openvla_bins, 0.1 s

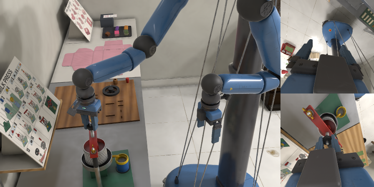R -197 129 1319, 5 82 57, 95 14 -29, 28. L 265 150 1297, 5 82 57, -38 -51 77, 94. Base. Camera 1115, -5 -82 -57

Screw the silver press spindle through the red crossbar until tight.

128 128 129 128 133 132 113 128 128 128 128 128 128 255 128 128 128
